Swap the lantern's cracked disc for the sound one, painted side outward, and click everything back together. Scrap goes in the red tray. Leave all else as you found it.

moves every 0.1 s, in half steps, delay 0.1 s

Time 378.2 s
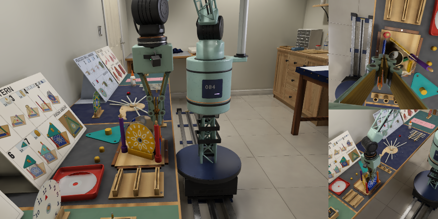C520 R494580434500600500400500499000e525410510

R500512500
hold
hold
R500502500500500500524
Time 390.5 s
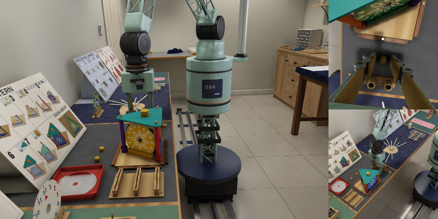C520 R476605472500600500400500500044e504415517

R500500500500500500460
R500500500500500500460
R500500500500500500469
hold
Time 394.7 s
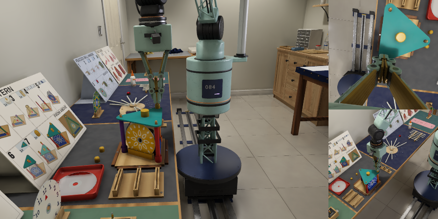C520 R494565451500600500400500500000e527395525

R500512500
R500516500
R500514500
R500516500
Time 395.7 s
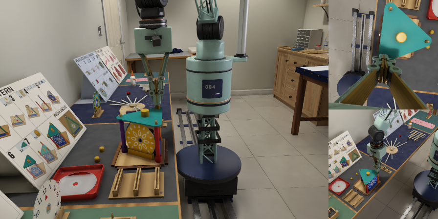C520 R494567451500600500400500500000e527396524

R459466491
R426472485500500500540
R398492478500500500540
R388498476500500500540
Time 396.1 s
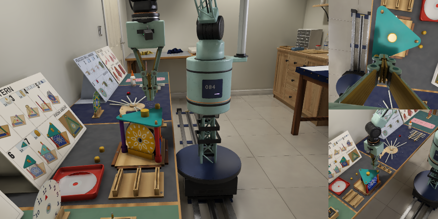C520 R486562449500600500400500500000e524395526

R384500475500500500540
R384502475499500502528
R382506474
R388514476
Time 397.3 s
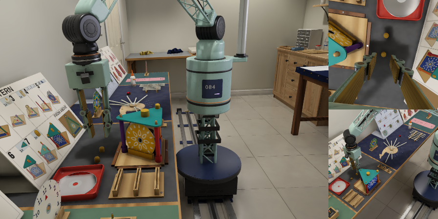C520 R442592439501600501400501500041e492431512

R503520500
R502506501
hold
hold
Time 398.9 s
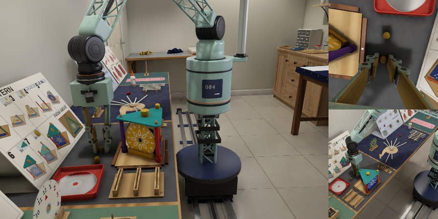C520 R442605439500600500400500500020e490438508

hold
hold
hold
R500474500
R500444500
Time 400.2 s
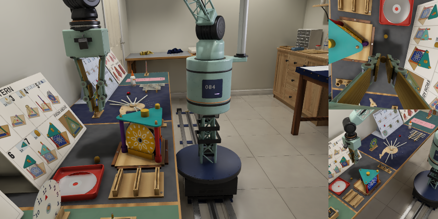C520 R444563439499600499400499500017e499415520

R589478475
R586500475
R563526483
R534542491
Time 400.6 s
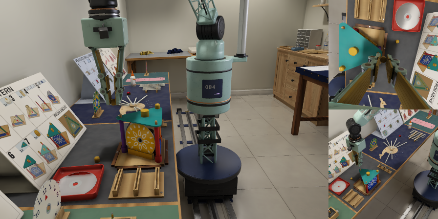C520 R461560434499600500400499500017e510409519

R512540497
R503532500
R502524501
R500522500
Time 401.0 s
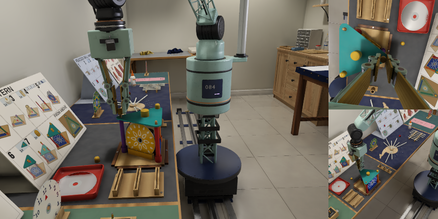C520 R464567433500600500400500500017e510412516

R500514500
hold
hold
hold
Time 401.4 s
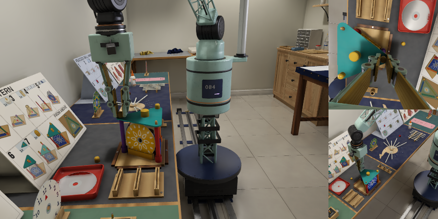C520 R464569433500600500400500500017e510413515

R500502500500500500511
hold
hold
hold
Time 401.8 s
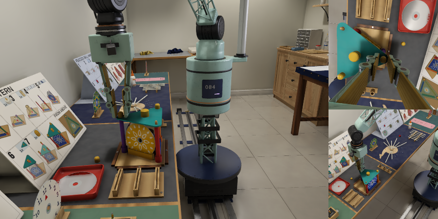C520 R464570433500600500400500500028e510413515

R500492500
R500482500
R500476500
R500478500
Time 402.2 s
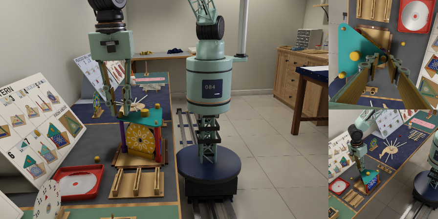C520 R464567433500600500400500500028e510412515

R500486500
hold
hold
R500500500500500500472
hold
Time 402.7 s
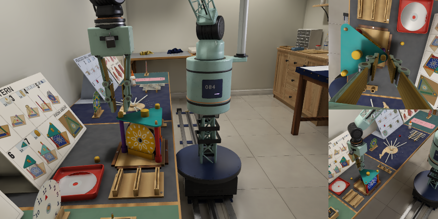C520 R464565433500600500400500500028e511411517

hold
hold
hold
hold
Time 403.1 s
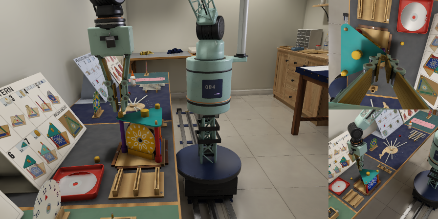C520 R464565433500600500400500500005e511411517

R500502500
R500506500
R500512500
R500514500
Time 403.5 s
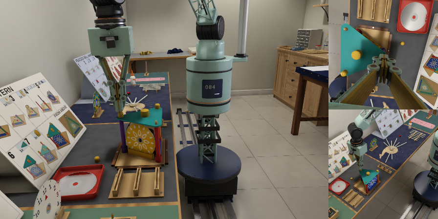C520 R464565433500600500400500500000e511411516

R500514500
R500518500
R500522500
hold
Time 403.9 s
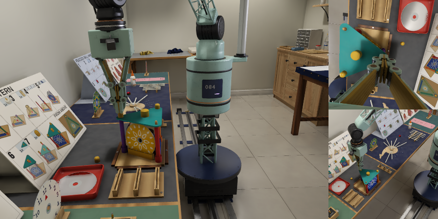C520 R464567433500600500400500500000e510412516

hold
R498498499
R491478496
R466466482
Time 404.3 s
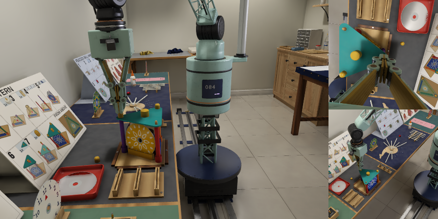C520 R464566433500600500400500500000e510411516

R440472470501500498540
R417500457501500498540
R413522457500500500540
R429554464499500502540
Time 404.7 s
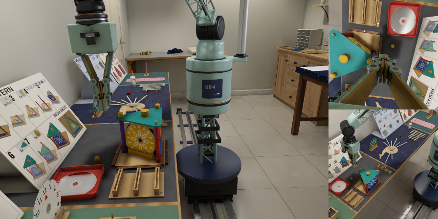C520 R451562426501600501400501500003e505417514

R452584477499500502533
R477606488
R492610494
R500602500
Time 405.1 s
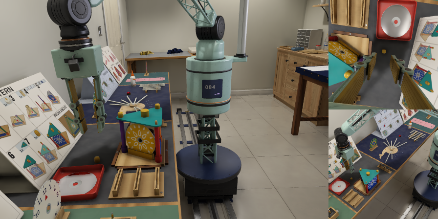C520 R442580422502600502400502500042e496434507

R500590500
R500566500
R501542498
R502522501
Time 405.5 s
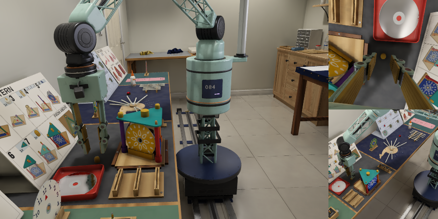C520 R442597422501600501400501500042e493443503

hold
hold
hold
R500516500
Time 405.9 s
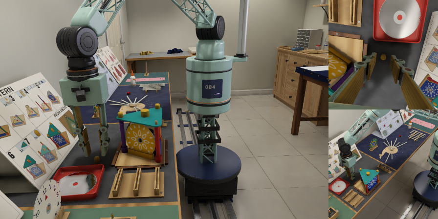C520 R442598422500600500400500500042e493444502

R500530500
R498536499
R498524499
R500512500
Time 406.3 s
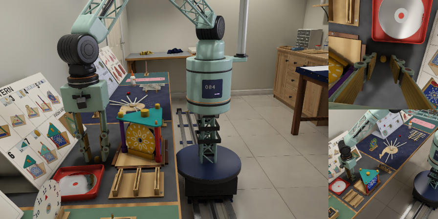C520 R442604422500600501400500500042e492447501

hold
hold
R500500500499500502460
R500500500499500502460
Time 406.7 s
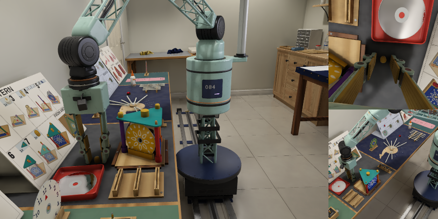C520 R442605422500600500400500500042e492448501

R500500500500500500460
R500500500500500500460
hold
hold
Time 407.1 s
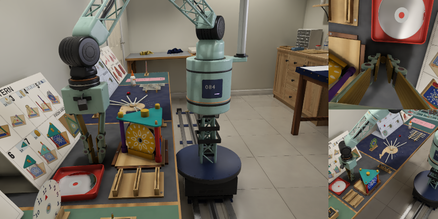C520 R442605422500600500400500500017e492448501

hold
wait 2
R500472500
R500440500
R500406500
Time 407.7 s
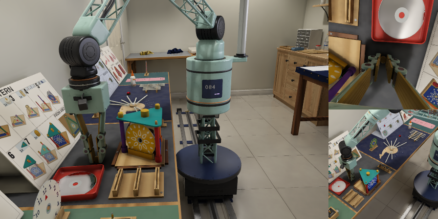C520 R442604422500600500400500500017e493447501

R500392500501500498500
R500384500
R503382500
R510388497
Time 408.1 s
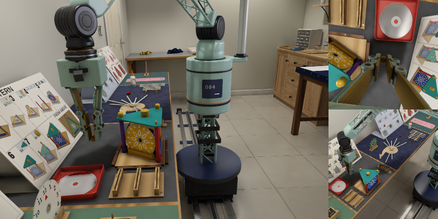C520 R442582422499600499400499500017e496433507

R522394497
R555424494
R588456489
R608482484
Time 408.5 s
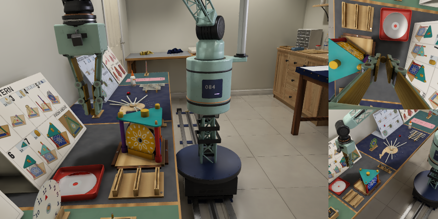C520 R448561422500600499400500500017e502422512

R615494484
R618500486
R616500485
R612498487
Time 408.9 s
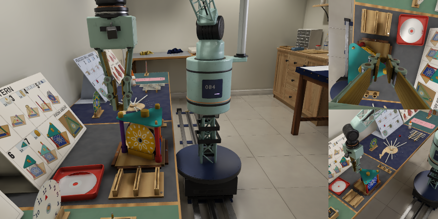C520 R471559418499600500400499500017e516414511

R602506487
R574524491
R544538495
R517542498
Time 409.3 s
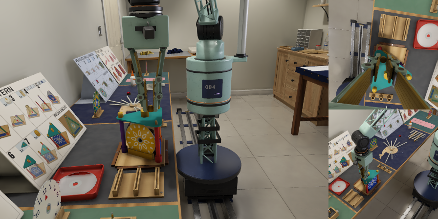C520 R492560416498600500400498500017e528411508

R506534499
R500526500
R498524499
R500514500
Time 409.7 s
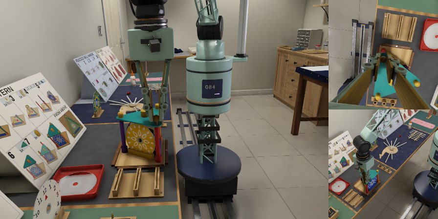C520 R494568416500600500400500500017e528414506

hold
hold
R500502500
R500500500500500500511
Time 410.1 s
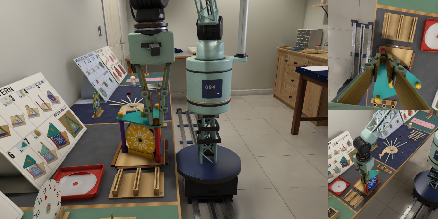C520 R494570416500600500400500500017e527415505

hold
hold
hold
hold
hold
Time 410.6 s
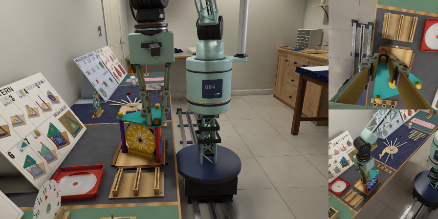C520 R494570416500600500400500500028e527415505

R500498500
R500490500
R500480500
R500476500
R500482500
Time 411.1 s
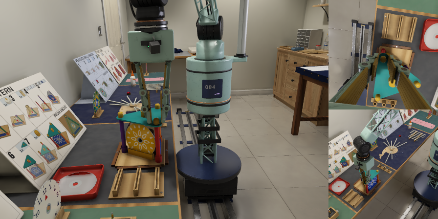C520 R494567416500600500400500500028e528414506

R500492500
hold
R500500500500500500472
hold
hold
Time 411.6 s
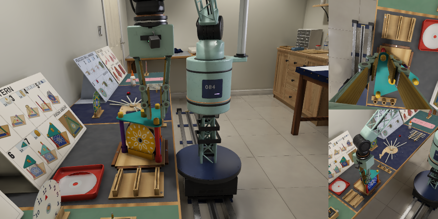C520 R494565416500600500400500500028e528413507

hold
hold
hold
hold
